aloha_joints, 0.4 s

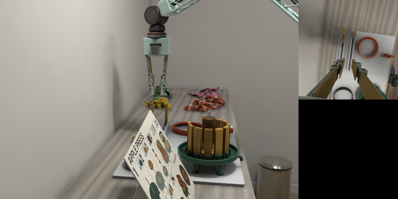R joints 27 45 71 0 65 64, 858 -416 231, -1 1 -100, -100 1 1, 30. Torso joints 157. Base. Camera 638 1205 558, 15 -96 -22, -99 -16 -1
[0.468, 0.784, 1.238, 0.007, 1.138, 1.112, 0.17, 0.157, 0.000, 0.000, 0.000]

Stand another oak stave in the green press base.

[0.522, 0.934, 1.002, -0.002, 1.206, 1.062, 0.17, 0.157, 0.000, 0.000, 0.000]
